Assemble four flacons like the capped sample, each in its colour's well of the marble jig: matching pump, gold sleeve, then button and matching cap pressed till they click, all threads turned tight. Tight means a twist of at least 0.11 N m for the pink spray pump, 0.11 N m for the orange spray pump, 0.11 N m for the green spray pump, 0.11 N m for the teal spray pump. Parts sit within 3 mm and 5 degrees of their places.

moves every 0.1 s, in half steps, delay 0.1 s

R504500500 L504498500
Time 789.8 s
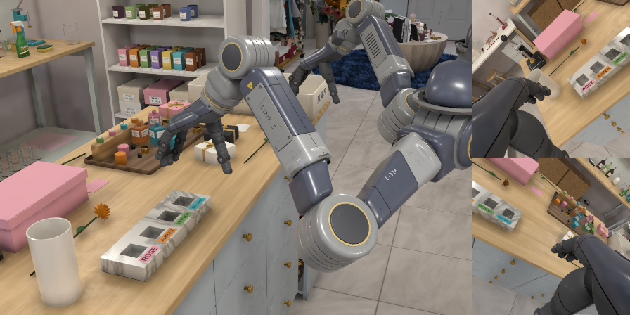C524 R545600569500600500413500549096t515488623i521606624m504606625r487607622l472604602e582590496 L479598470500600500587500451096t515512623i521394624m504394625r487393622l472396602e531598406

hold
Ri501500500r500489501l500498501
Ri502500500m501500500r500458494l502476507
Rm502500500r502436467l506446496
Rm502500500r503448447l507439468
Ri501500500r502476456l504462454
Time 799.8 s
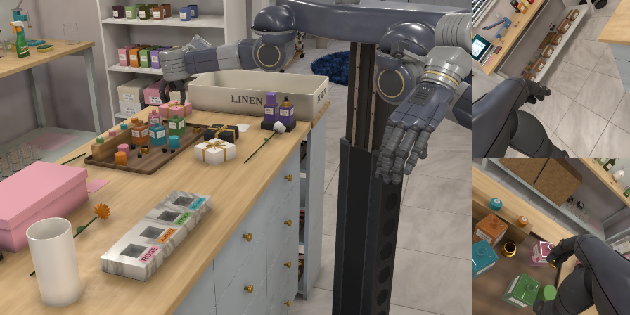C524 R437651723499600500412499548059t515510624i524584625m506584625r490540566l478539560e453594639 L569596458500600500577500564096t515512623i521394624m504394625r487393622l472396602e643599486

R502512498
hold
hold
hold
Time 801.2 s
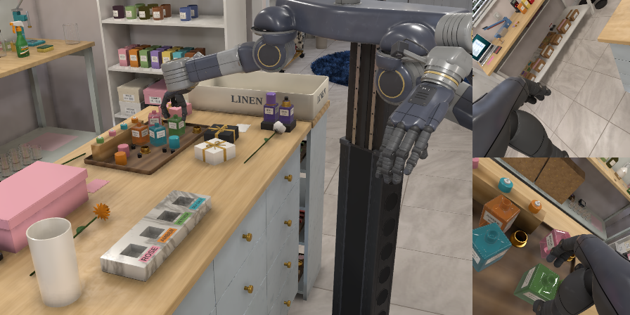C524 R437665721499600501412498548059t515510624i524584625m506584625r490540566l478539560e454602637 L569596458500600500577500564096t515512623i521394624m504394625r487393622l472396602e643599486

hold
R502500500
hold
hold
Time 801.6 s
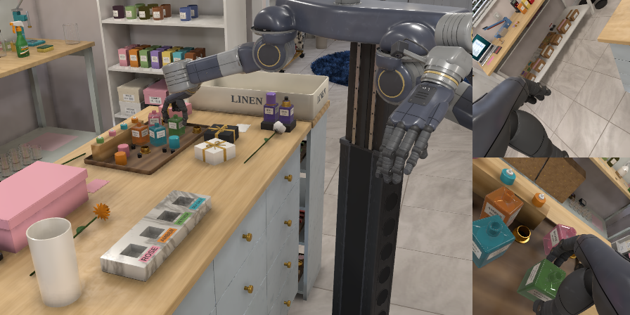C524 R437668722498600501412498548059t515510624i524584625m506584625r490540566l478539560e454603638 L569596458500600500577500564096t515512623i521394624m504394625r487393622l472396602e643599486

hold
Rt500505500i500495500m500495500
hold
Rt500505500i500495500m500495500
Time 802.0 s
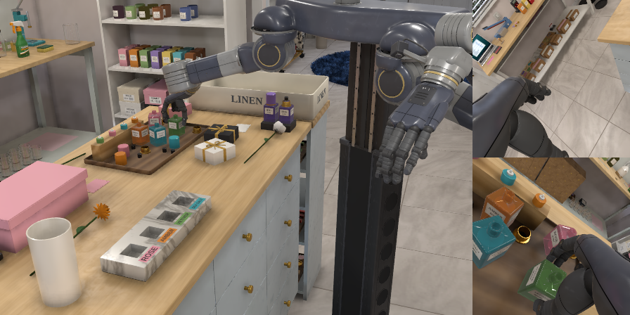C524 R437668722498600501412498548054t515512625i523581625m506581625r490540566l478539560e454603638 L569596458500600500577500564096t515512623i521394624m504394625r487393622l472396602e643599486

Rt500504500i500495500m500495500
Rt500504500i500495500m500495500
Rt500504500i500495500m500495500
Rt500499500i500495500m500495500
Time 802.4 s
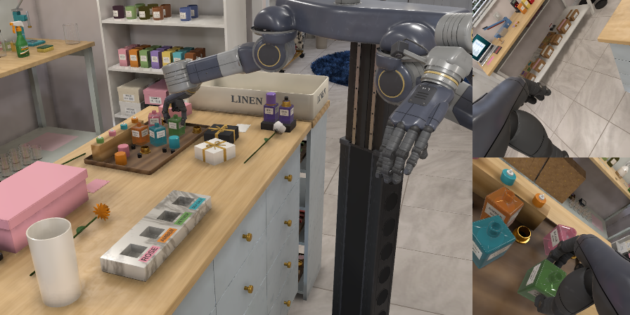C524 R437668722498600501412498548044t515516625i524575625m506575626r490540566l478539560e454603638 L569596458500600500577500564096t515512623i521394624m504394625r487393622l472396602e643599486

Rt500505499i500498499m500498499
Rt501514498i500495499m500495498r500500498l501500498
Rt502523495i499493498m500492497r500500497
R502480500t502522495i499491498m500491497l501500497
R502450500t501522495i499489498m499489497r500500497l501500497
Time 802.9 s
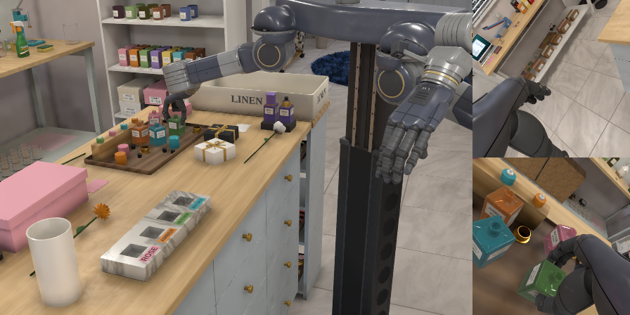C524 R437668722499600501412498548041t515518624i524574625m506574625r490540564l479539558e454603638 L569596458500600500577500564096t515512623i521394624m504394625r487393622l472396602e643599486

R502424482500496502500i499488498r500500497e486464484
R507412448500492500500l500500498e481456462
R508420414500484500500r500500497l500500498e479462432
R510446388500478500500e486478418
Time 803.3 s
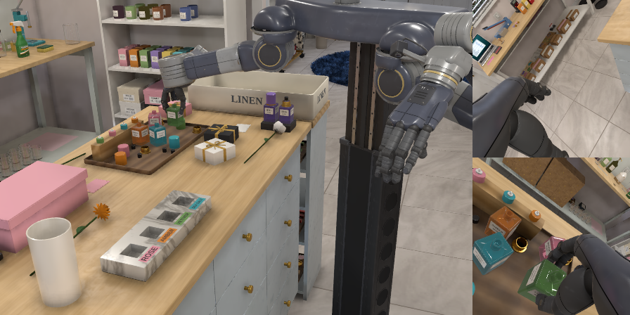C524 R437654717498600501411498545040t515518624i524574625m506574625r490540561l479539555e452596633 L569596458500600500577500564096t515512623i521394624m504394625r487393622l472396602e643599486

R512472374498472500500m500489497r500501497l500501498e492492408
R511486370498466500500e500498410
R511494370498462498500e508504412
R511498370498460498500r500501498l500501498e514506408
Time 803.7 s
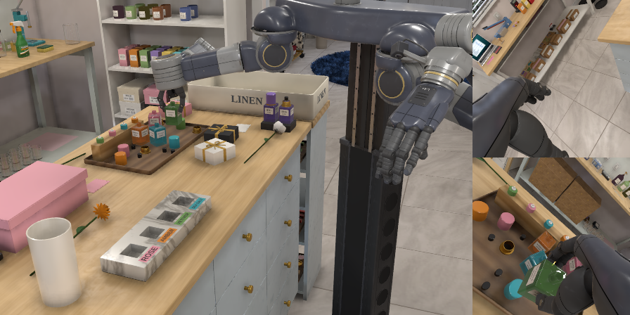C524 R439646690497600501403497526040t515518624i524574625m506574625r490541558l479540553e450593613 L569596457500600500577500564096t515512623i521394624m504394625r487393622l472396602e643599486

R513500370498460500500e520504406
R513500370498458500500e528506411
R511500370498454500500r499502499l500501499e534504407
R511502368498452498500e544502405
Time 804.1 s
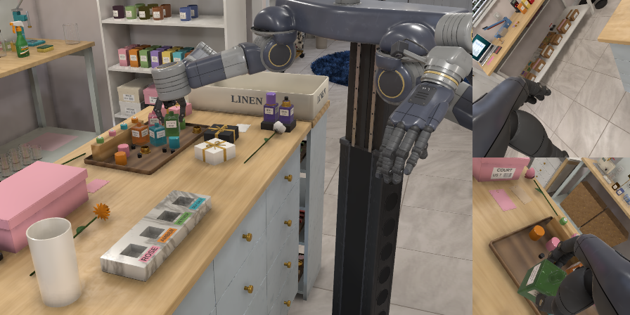C524 R441646661498600500400498496040t515518624i524574625m506574625r490541556l478541551e454595593 L569596458500600500577500564096t515512623i521394624m504394625r487393622l472396602e643599486

R511500368498452498500e556506401
R511500370500454500500e568502403
R510500372500454500500e576496409
R511500370498454500500e586494412
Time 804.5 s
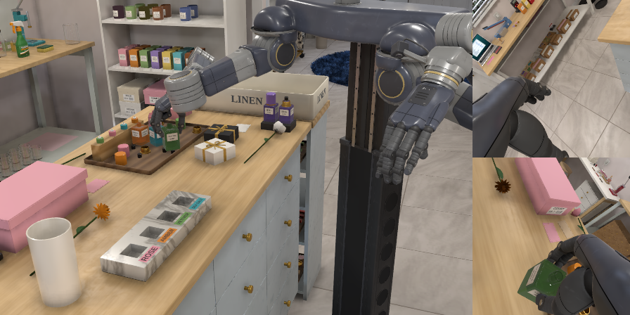C524 R443646632498600500408498461040t515518624i524574625m506574625r490543556l478542550e467595572 L569596458500600500577500564096t515512623i521394624m504394625r487393622l472396602e643599486

R510500372498454500500e592492422
R510498372498456500500e599490430
R510498372498458498500e603486438
R508500372498462498500e603484450
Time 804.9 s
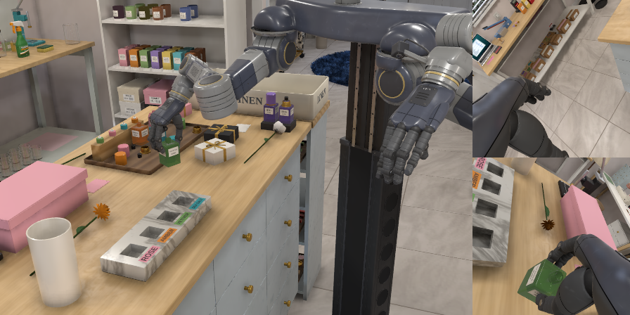C524 R446646603498600499427498432040t515518624i524574625m506574625r490543556l478542550e488594554 L569596457500600500577500564096t515512623i521394624m504394625r487393622l472396602e643599486

R508500374500464500500e601490464
R508504374500466502500e597492474
R508512378498472502500e584494484
R508524386498476500500e568500491
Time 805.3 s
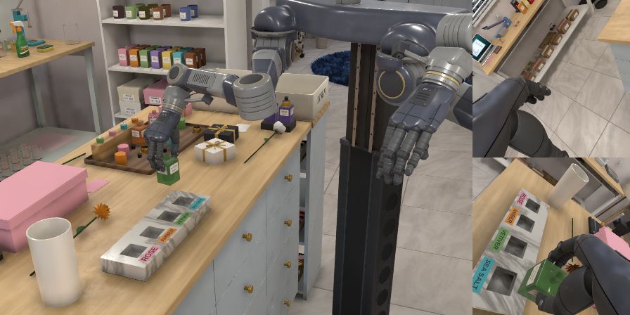C524 R448647574499600499449499414040t515518624i524574625m506574625r490543556l478542550e510591545 L569596457500600500577500564096t515512623i521394624m504394625r487393622l472396602e643599486

R506534410498482500500e546506497
R503540446498490500500 L500498504
R502534476
hold
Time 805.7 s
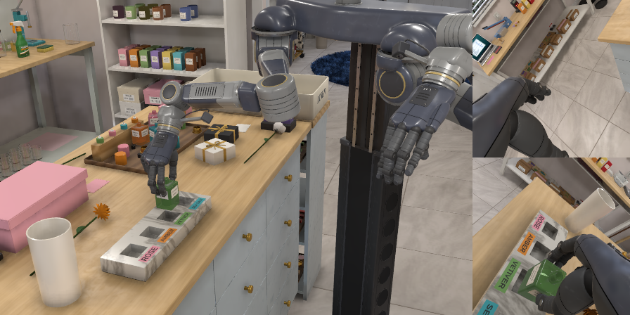C524 R450654553500600499461499408040t515518624i524574625m506574625r490543556l478542550e521593544 L569596457500600500577500564096t515512623i521394624m504394625r487393622l472396602e643599486

R500502502
R500498504
hold
hold
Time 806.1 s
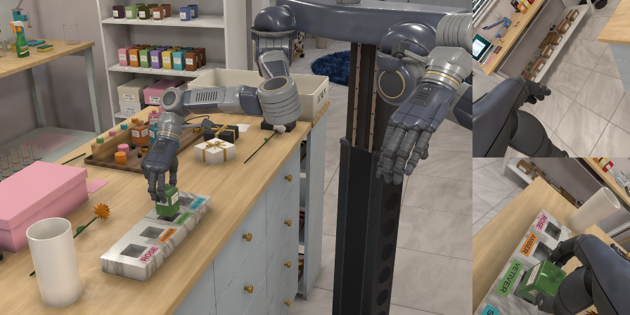C524 R450657552500600498461498408040t515518624i524574625m506574625r490543556l478542550e522594545 L569596457500600500577500564096t515512623i521394624m504394625r487393622l472396602e643599486

hold
R498498506
R498498506500498500500
hold
hold
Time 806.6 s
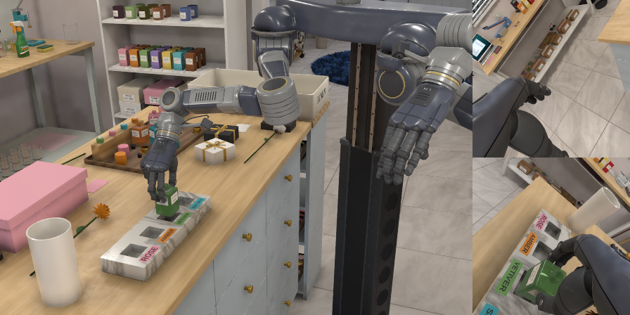C524 R449656552500600498462498408040t515518624i524574625m506574625r490543556l478542550e521594545 L569596457500600500577500564096t515512623i521394624m504394625r487393622l472396602e643599486

R502506502
R502514500500502500500
R500520500
R500524502
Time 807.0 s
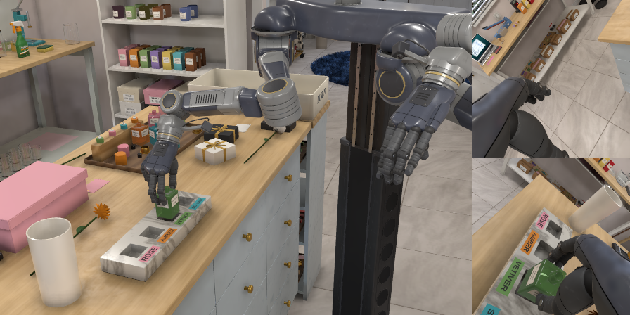C524 R449659552500600498461498408040t515518624i524574625m506574625r490543556l478542550e522595545 L569596457500600500577500564096t515512623i521394624m504394625r487393622l472396602e643599486

R500524502e496508502
R500524504e496506502
R502518502
R502510502
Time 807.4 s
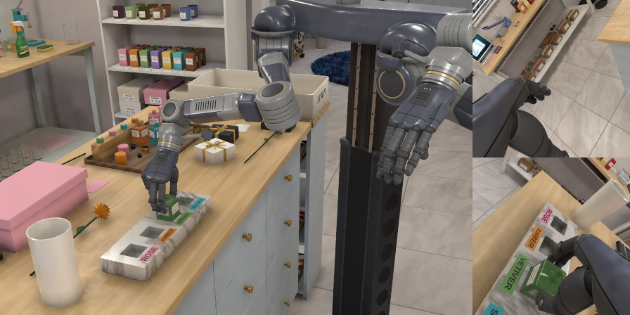C524 R449665552500600498461498408040t515518624i524574625m506574625r490543556l478542550e521597545 L569596457500600500577500564096t515512623i521394624m504394625r487393622l472396602e643599486

R500504502
hold
R500500504
hold
Rt502516497i499492499m500492498
Rt500506499i500497499m500497499
R500498502t500499500i500501500m500501500
R500496502t500498500i500502500m500502500
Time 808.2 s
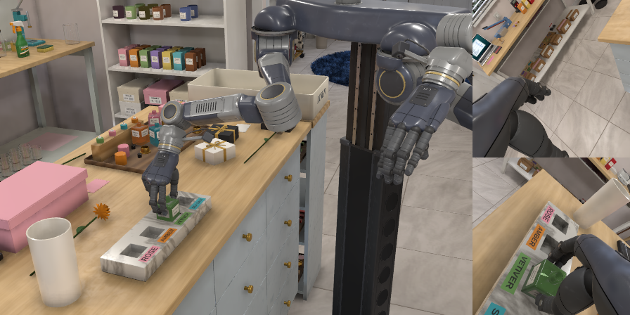C524 R449665552500600498461498408041t515518624i524574625m506574625r490543556l478542550e521598545 L569596457500600500577500564096t515512623i521394624m504394625r487393622l472396602e643599486

R500488502t500497500i500503500m500503500
R500462502t500497500i500504500m500504500
R500438510t500493500i500507500m500508500r500498504l501498504e498470494
R491436542500500502500t500495500i500506500r500499504l500499503e474470495
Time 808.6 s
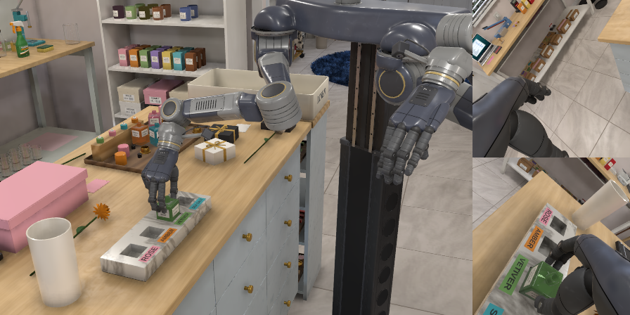C524 R449662552500600498461498408048t515514624i524577625m506577625r490543556l478542550e522597545 L569596457500600500577500564096t515512623i521394624m504394625r487393622l472396602e643599486

R480448578t500497500r500498507l501498506
R470472605502502504500i500502500r500500504l500499503
R466492621504504506500r500500504l500500502e406522524
R466500627502504508500r500500502l500500502e395522534
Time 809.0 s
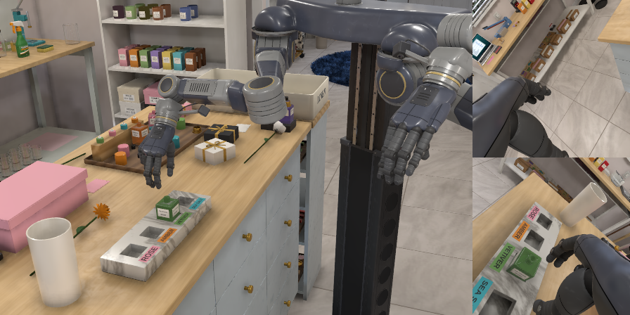C524 R445651566497600499461498408059t515510624i524583625m506584625r490541562l478540556e511594546 L569596457500600500577500564096t515512623i521394624m504394625r487393622l472396602e643599486

R468500627504504508500r500500502e393524548
R468500627504504508500r500500502e395522556
R468500625504504508500l501500501e393492562
R468500625506504510500r500499501l501500501e393462572
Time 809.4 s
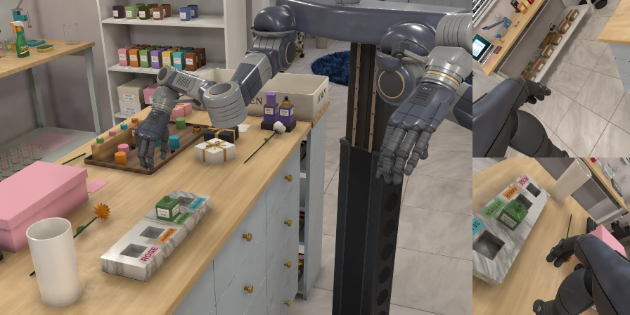C524 R437651594491600502458498409059t515509624i524584625m506584625r490541565l478540558e487599556 L569596457500600500577500564096t515512623i521394624m504394625r487393622l472396602e643599486

R468500625506504510500e400460582
R468500627506506510500l500500501e414478588
R468500627506506510500e428496595
R468500627506506512500e440506599
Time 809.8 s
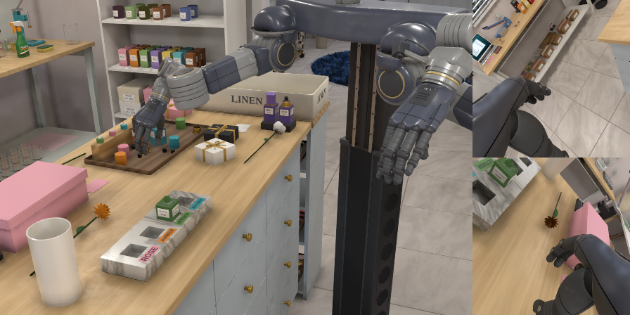C524 R429651622484598506455498411059t515510624i524584625m506584625r490540566l479539559e465593574 L569596457500600500577500564096t515512623i521394624m504394625r487393622l472396602e643599486

R468500625506506512500e452512601
R468500625506506510500e462510601
R468500625508506510500e470504605
R468500625508504510500e478500608
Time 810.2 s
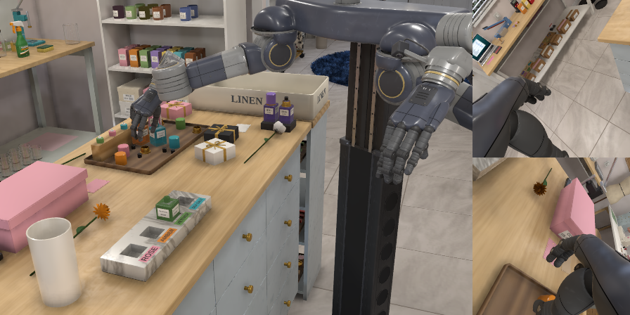C524 R421651650476597510451497413059t515510624i524584625m506584625r490540566l478539559e453594597 L569596458500600500577500564096t515512623i521394624m504394625r487393622l472396602e643599486

R468498623506504510500e488502608
R468498625506504510500e496496614
R470500623504504508500e506494614
R470504617504504508500
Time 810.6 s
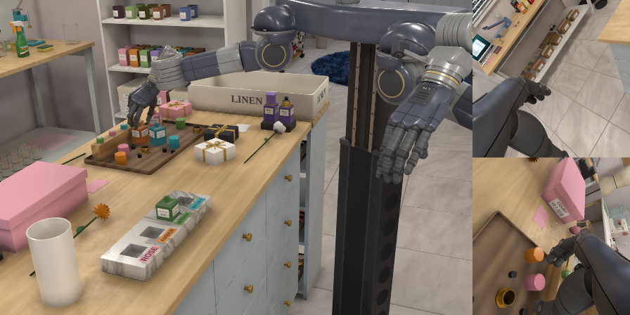C524 R412651681470594516449498414059t515510624i524584625m506584625r490540566l478539559e450594629 L569596458500600500577500564096t515512623i521394624m504394625r487393622l472396602e643599486

R472510607504504506500
R480522580504504504500
R487528548
R494518520
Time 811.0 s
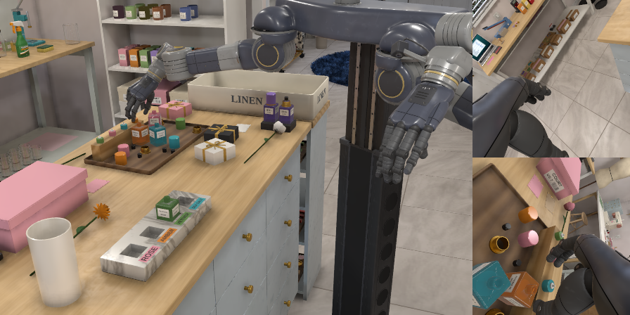C524 R407654701467593518447498415059t515509624i524584625m506584625r490540566l478539559e455595645 L569596458500600500577500564096t515512623i521394624m504394625r487393622l472396602e643599486

hold
hold
R502498500500500502500
hold
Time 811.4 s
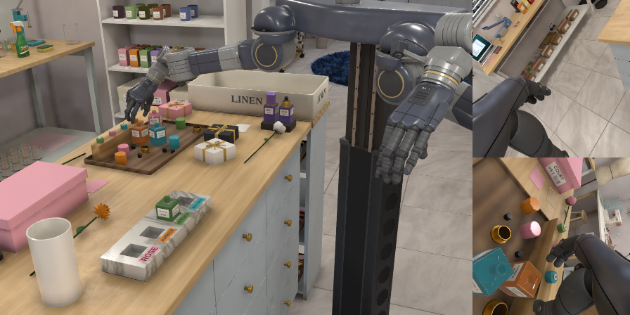C524 R406656703467592519447498415059t515509624i524584625m506584625r490540566l478539559e456596648 L569596458500600500577500564096t515512623i521394624m504394625r487393622l472396602e643599486

hold
hold
hold
R502498498
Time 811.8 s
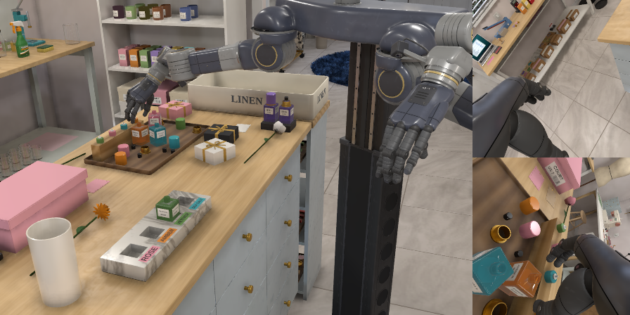C524 R406656704466592519447498415059t515509624i524584625m506584625r490540566l478539559e456596648 L569596458500600500577500564096t515512623i521394624m504394625r487393622l472396602e643599486

R504498496
hold
hold
hold
R502524500
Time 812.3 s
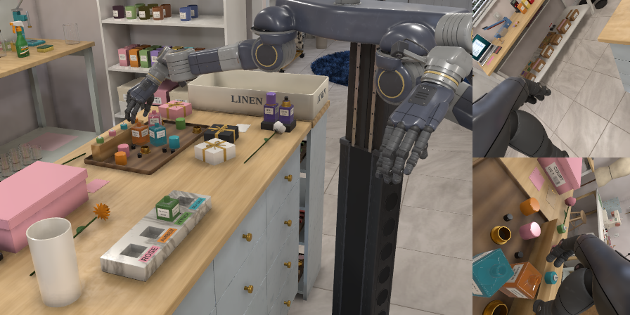C524 R406656703466592519447498415059t515509624i524584625m506584625r490540566l478539559e456597648 L569596458500600500577500564096t515512623i521394624m504394625r487393622l472396602e643599486

R502550500
R502556500
R504546502
R504526500
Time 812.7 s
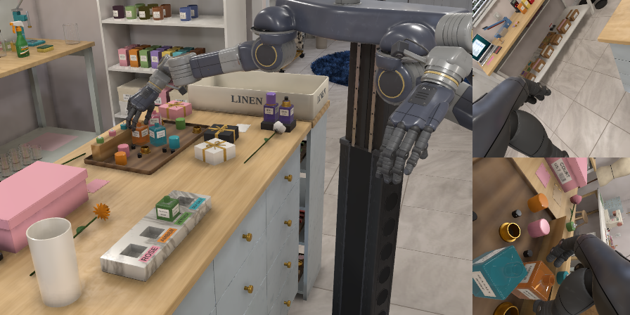C524 R406665703466592519447498415059t515509624i524584625m506584625r490540566l478539559e458601649 L569596458500600500577500564096t515512623i521394624m504394625r487393622l472396602e643599486

hold
hold
hold
Rt500506500i500495500m500495500
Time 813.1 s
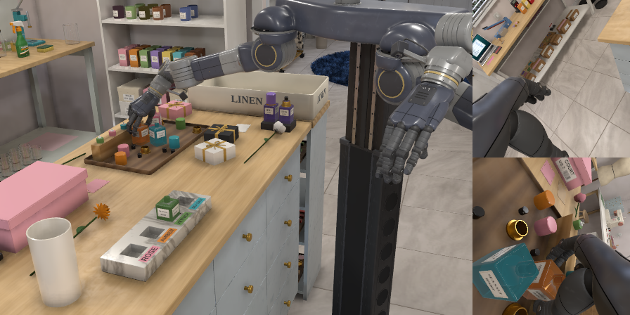C524 R406668703466592519447498415059t515509624i524584625m506584625r490540566l478539559e459603649 L569596458500600500577500564096t515512623i521394624m504394625r487393622l472396602e643599486

R502498502
Ri500495500m500495500
Rt500504500i500495500m500495500
Rt500504500i500495500m500495500
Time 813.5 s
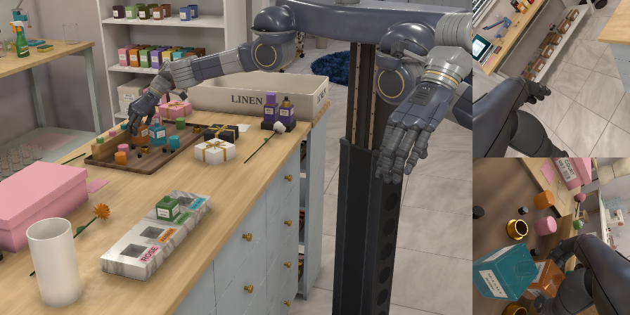C524 R406668703466592519447498415048t515515624i524578625m506579625r490540566l478539559e459603649 L569596458500600500577500564096t515512623i521394624m504394625r487393622l472396602e643599486

Ri500495500m500495500
Rt500499500i500501500m500499500
Rt500507499i500497500m500497499
Rt501516497i499493499m500494498r500500497l501500498
Rt502522495i499489498m500490497
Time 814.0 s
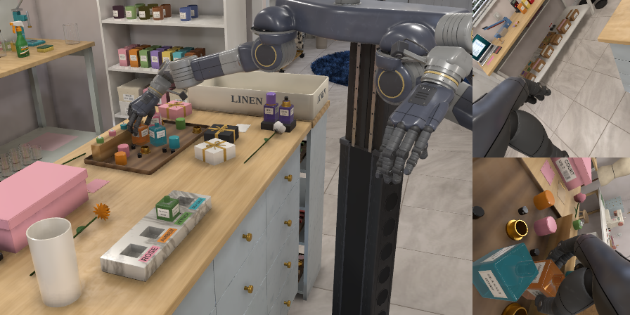C524 R406668703466592519447498415042t515518624i524575625m506575625r490540565l478539559e459603649 L569596458500600500577500564096t515512623i521394624m504394625r487393622l472396602e643599486

R502480500t502520496r500500497l501501497
R502448500t502521496i499488498m499488497r500500497
R502416492t501521496l501500498e480460478
R506392478r500500497l500500498e473446461
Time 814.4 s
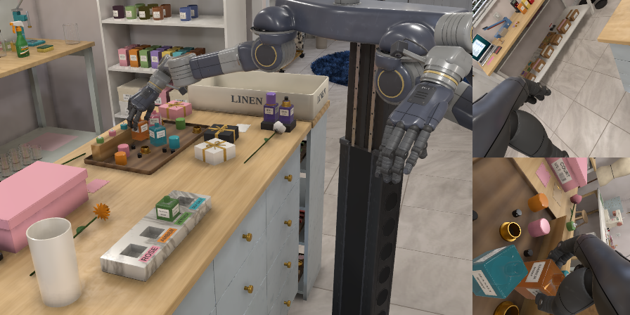C524 R406661703466592519447498415041t516519624i524574625m506574625r490540562l479540556e458601648 L569596458500600500577500564096t515512623i521394624m504394625r487393622l472396602e643599486

R513398448t501522495i499489498m500490497l500500498e467452435
R522430408500498500500r500501497l500500498e468476395
R526460380e474490375
R526478372500496500500r500501498l500501498e486496374
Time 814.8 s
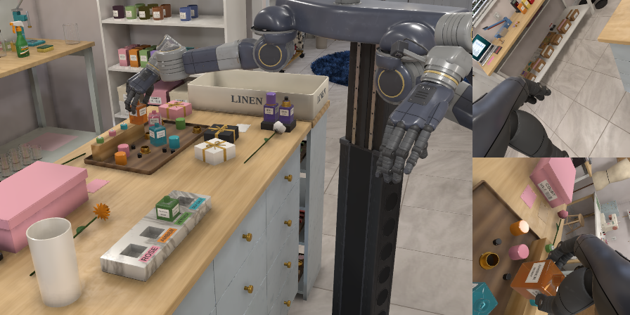C524 R409643688466592519447498415040t515518624i524574625m506574625r490541559l479540554e451592634 L569596458500600500577500564096t515512623i521394624m504394625r487393622l472396602e643599486

R529490371e501504372
R531496371498496498500e512506374
R530498373498496498500r500501499l500501499e524504376
R530500373500494498500e536502377
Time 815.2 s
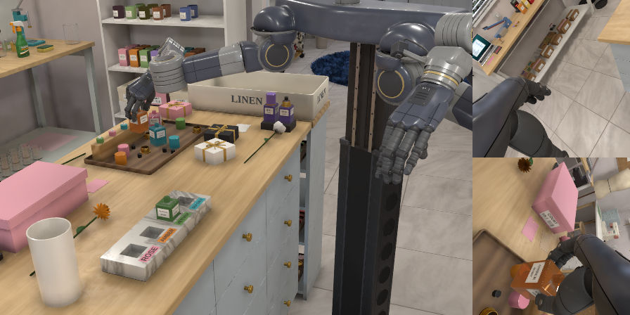C524 R415641659465592518450498414040t515518624i524574625m506574625r490541557l478541552e451592605 L569596458500600500577500564096t515512623i521394624m504394625r487393622l472396602e643599486

R529500371e550502377
R529500371498496500500r500501499e562498379
R528500373498494500500e574494385
R528498375e588488392
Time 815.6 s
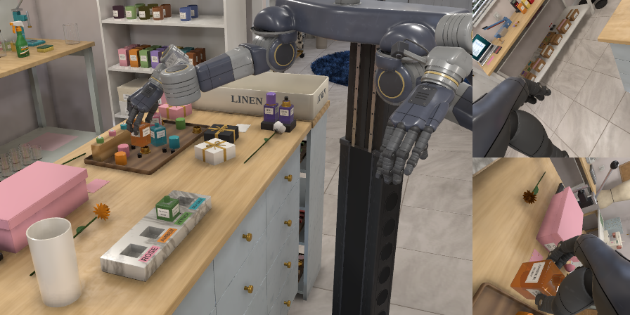C524 R422641627465592517453498412040t515518624i524574625m506574625r490542556l478542551e466592572 L569596457500600500577500564096t515512623i521394624m504394625r487393622l472396602e643599486

R528498375500494498500e602488398
R528498373498494498500e612484410
R526498372498494500500e624486420
R526498374500494500500e631486435
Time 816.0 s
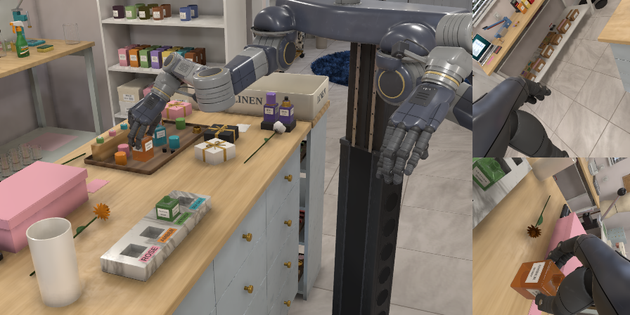C524 R427641602465592515456498410040t515518624i524574625m506574625r490543556l478542551e484589556 L569596457500600500577500564096t515512623i521394624m504394625r487393622l472396602e643599486

R526498374500494500500e633484451
R528498373498496500500e635482465
R528500373498496500500e626486480
R526500374e612488494
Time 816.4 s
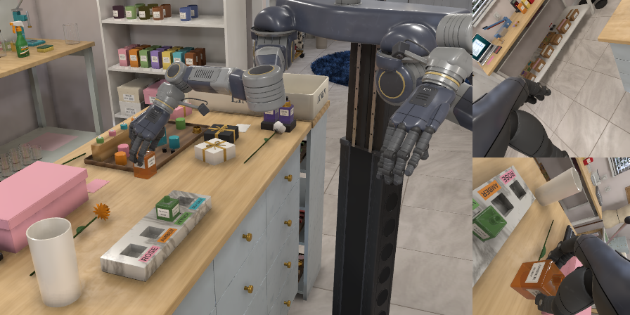C524 R434641573464592514459498409040t515518624i524574625m506574625r490543556l478542551e513586544 L569596457500600500577500564096t515512623i521394624m504394625r487393622l472396602e643599486

R526502374500496500500e600488502
R526508374500496500500e584492508
R524522384498496500500e562502509
R522542400e540516509
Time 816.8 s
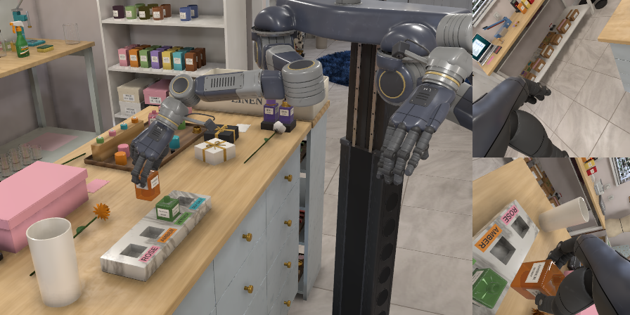C524 R439643544464592513461498408040t515518624i524574625m506574625r490543556l478542551e536584544 L569596457500600500577500564096t515512623i521394624m504394625r487393622l472396602e643599486

R515558432e524528506
R507560472e508536504
R500544498e500528502
hold
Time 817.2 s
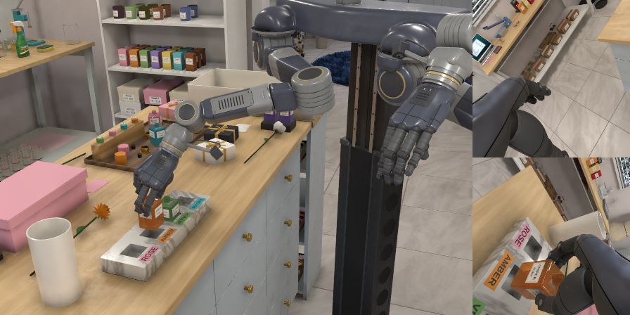C524 R442655532464593513462498408040t515518624i524574625m506574625r490543556l478542551e541589546 L569596457500600500577500564096t515512623i521394624m504394625r487393622l472396602e643599486

R500502506
hold
hold
hold
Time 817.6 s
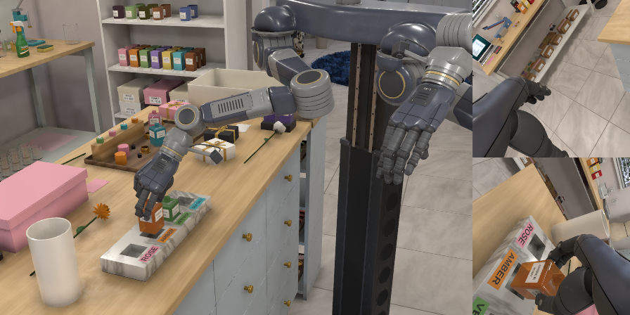C524 R442657532464593512462498408040t515518624i524574625m506574625r490543556l478542551e541591546 L569596457500600500577500564096t515512623i521394624m504394625r487393622l472396602e643599486

hold
R498496506
hold
Rt500522495
hold
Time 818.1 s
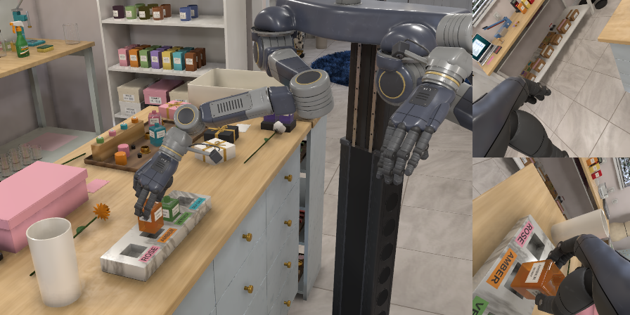C524 R442657532464593512462498408040t515518624i524574625m506574625r490543556l478542551e541591546 L569596457500600500577500564096t515512623i521394624m504394625r487393622l472396602e643599486

hold
R500506502502500500500
R498514500
R498520502
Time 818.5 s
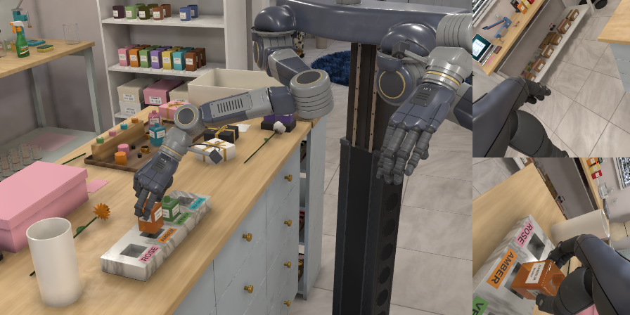C524 R442657532464592513462498408040t515518624i524574625m506574625r490543556l478542551e541591546 L569596457500600500577500564096t515512623i521394624m504394625r487393622l472396602e643599486

R500524502
R502526502
R500528504e494516502
R496530506e492510500
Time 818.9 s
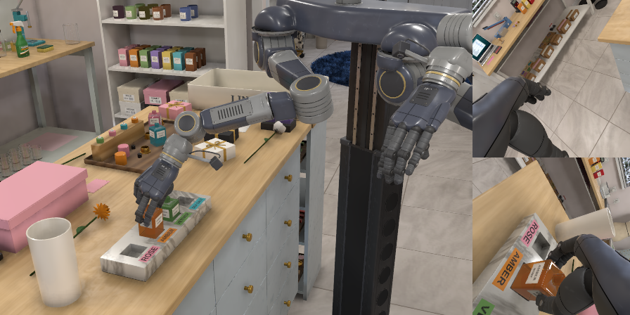C524 R442661532464592513462498408040t514518624i524573625m506573624r490543556l478542551e541595547 L569596457500600500577500564096t515512623i521394624m504394625r487393622l472396602e643599486

R490530508e492516502
R486524510e492516502
hold
hold
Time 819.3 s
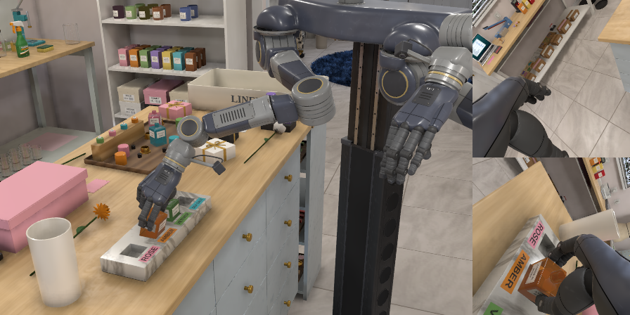C524 R443664531464592513462498407040t515517624i524573625m506573624r490543556l478542551e541596547 L570596457500600500577500564096t515512623i521394624m504394625r487393622l472396602e643599486

hold
R488500512
R486484512
R488476510
